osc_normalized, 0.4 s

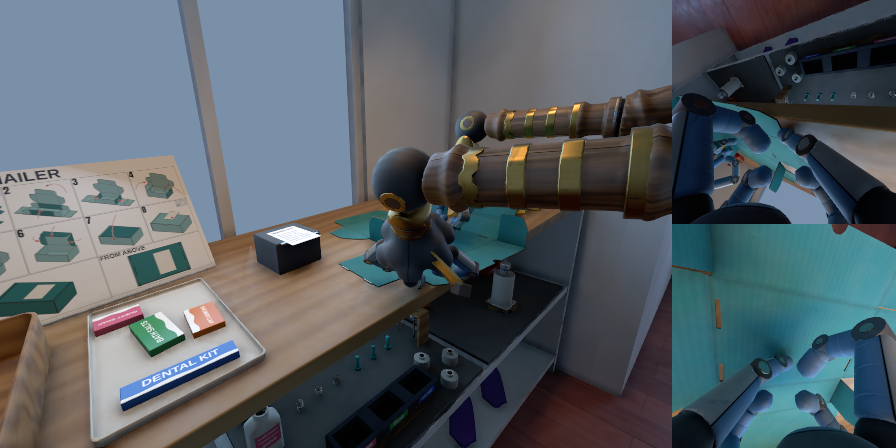R 625 -22 16, 1 30 -95, 56 79 25, 10, tips 0 5 175, 34 0 132, 0 34 132, -34 0 132. L 498 210 15, 35 -51 -79, -44 65 -62, 14, tips 0 0 179, 34 0 132, 0 -34 132, -34 0 132. Base. Camera 118 631 305, 81 -50 -30, -54 -84 -6

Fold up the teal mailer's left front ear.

[0.001, 0.000, -0.006, 0.000, 0.000, 0.000, 0.69, 0.000, 0.018, -0.003, 0.000, 0.000, 0.000, 0.000, 0.000, 0.000, 0.000, 0.000, 0.000, 0.000, -0.026, 0.070, 0.000, 0.000, 0.000, 0.82, 0.000, 0.000, 0.000, 0.000, 0.000, 0.000, 0.000, 0.000, 0.000, 0.000, 0.000, 0.000, 0.000, 0.000, 0.000]
